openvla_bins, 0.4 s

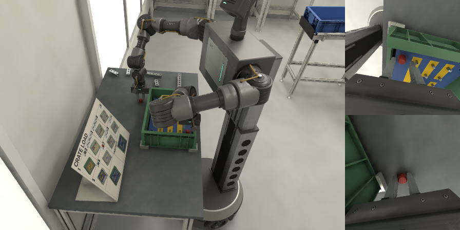R -209 -99 1668, -5 73 69, -100 -7 1, 25. L 84 77 1375, -3 58 81, -100 -7 1, 37. Base. Camera 1096, 5 -73 -68

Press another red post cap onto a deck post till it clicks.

129 128 128 128 128 128 0 120 118 83 124 126 127 85 128 128 128
